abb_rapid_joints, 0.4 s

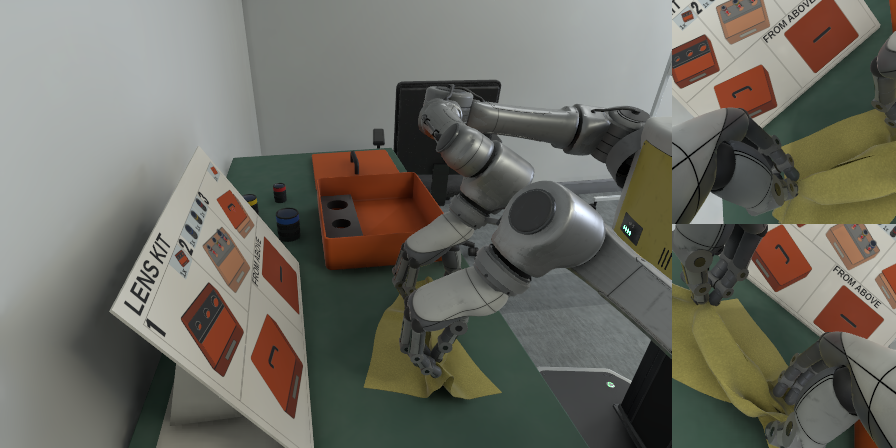R joints 96 26 -69 97 -116 86 -102, 544 128 847, -2 -1 -100, 97 23 -2, 26, tips 15 29 134, 25 71 135, 6 72 135, -11 72 131. L joints 58 79 -45 139 63 -87 77, 558 281 873, -2 0 -100, -100 -8 2, 0, tips 18 -47 133, 26 -60 135, 6 -58 135, -11 -54 131. Torso joints 499. Base. Camera 649 682 1300, 8 -87 -49, -100 -7 -3
T_ROB_R: MoveAbsJ [96.0,25.8,-69.0,97.1,-116.4,86.0,-101.9], vmax, fine, tool0;
T_ROB_R: g_MoveTo 26.3;
T_ROB_R: Set_thumb [15.0,29.2,134.4];
T_ROB_R: Set_index [24.7,71.4,135.1];
T_ROB_R: Set_middle [6.4,71.9,135.0];
T_ROB_R: Set_ring [-11.3,72.1,131.5];
T_ROB_L: MoveAbsJ [58.5,78.7,-45.3,138.5,62.7,-87.1,76.8], vmax, fine, tool0;
T_ROB_L: g_MoveTo 0.0;
T_ROB_L: Set_thumb [18.0,-46.7,133.4];
T_ROB_L: Set_index [25.6,-59.7,135.4];
T_ROB_L: Set_middle [6.3,-57.7,134.7];
T_ROB_L: Set_ring [-11.2,-54.0,131.3];
Set_torso [499.3];
Set_base [0.0,0.0,0.0];

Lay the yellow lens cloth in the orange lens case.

T_ROB_R: MoveAbsJ [96.3,25.8,-68.8,96.8,-116.1,86.1,-102.1], vmax, fine, tool0;
T_ROB_R: g_MoveTo 26.7;
T_ROB_R: Set_thumb [14.7,29.9,134.3];
T_ROB_R: Set_index [24.7,72.4,135.1];
T_ROB_R: Set_middle [6.3,72.0,135.0];
T_ROB_R: Set_ring [-11.3,73.1,131.5];
T_ROB_L: g_MoveTo 0.2;
T_ROB_L: Set_thumb [17.9,-52.4,131.4];
T_ROB_L: Set_index [24.3,-53.9,133.4];
T_ROB_L: Set_middle [6.3,-58.1,134.5];
T_ROB_L: Set_ring [-11.2,-53.9,131.3];
Set_base [0.0,-0.2,0.0];
